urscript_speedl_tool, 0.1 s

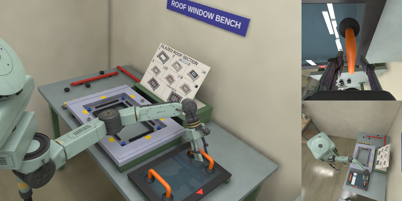R 321 859 917, 37 86 -34, 78 -9 63, 46. Base. Camera 953, 5 53 85, 100 -8 0

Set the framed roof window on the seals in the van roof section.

speedl(in_tool([0.002, -0.001, 0.012, 0.00, 0.00, 0.00]), a=5)
rq_move(157)
set_base([0.000, 0.000, 0.00])
